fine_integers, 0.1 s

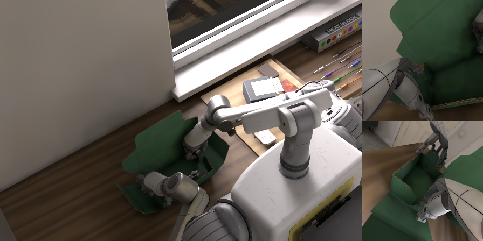R 582 -98 813, 14 -1 -99, 10 100 1, 0, tips 19 44 122, 20 58 122, 7 49 67, -11 47 60. L 531 121 852, 20 3 -98, -95 -22 -20, 104, tips 9 11 133, 25 -111 135, 7 -113 135, -11 -43 71. Base. Camera -392 584 2383, 55 -36 -75, -62 -78 -8
58194,-9818,81255,1446,29962,-17,0,1860,4390,12174,1963,5762,12237,690,4872,6736,-1082,4708,6011,53106,12058,85153,-23371,18604,-2100,10370,863,1101,13269,2545,-11077,13541,657,-11298,13534,-1053,-4350,7094,0,0,0

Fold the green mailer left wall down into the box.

58055,-9940,80692,1431,30001,-71,0,2060,5880,11556,2258,4481,11501,686,4785,6815,-1081,4714,6011,54152,12014,84673,-23343,18616,-2115,10370,836,1014,13338,2558,-11246,13520,689,-11288,13581,-1053,-4341,7035,3,1,1
